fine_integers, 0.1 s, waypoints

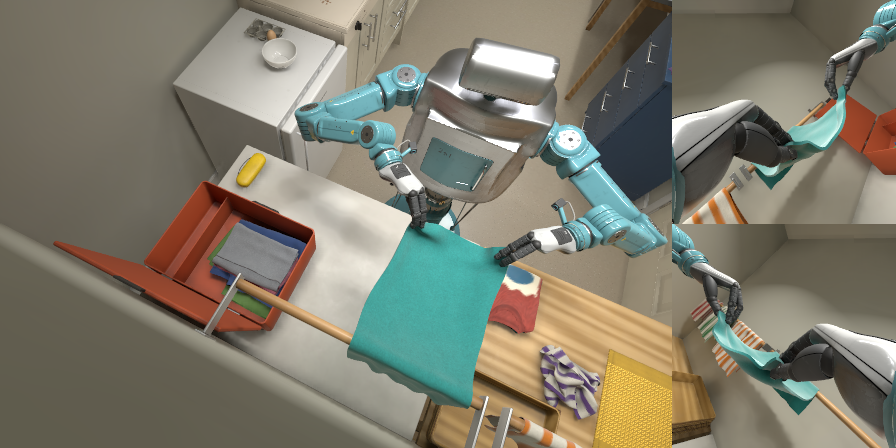R 518 -40 508, 51 54 -67, 46 49 74, 0, tips 20 45 125, 21 59 126, 5 49 125. L 513 162 507, 54 -51 -67, -48 46 -74, 0, tips 16 -40 125, 22 -50 126, 3 -49 124. Base. Camera 922 -52 1278, -37 -17 -91, -45 89 2
51818,-3970,50751,9686,24378,10832,0,1962,4503,12520,2079,5860,12629,497,4937,12461,51267,16212,50652,-10287,23972,-10717,0,1576,-3956,12486,2160,-5042,12561,344,-4853,12420,0,0,0

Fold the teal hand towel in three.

51673,-3984,50814,9678,24316,10836,83,1915,7843,10882,1941,3676,11681,503,4141,12021,51093,16156,50809,-10294,23952,-10715,0,1916,-7136,10943,1872,-3026,11560,485,-3979,11936,-13482,-1305,125
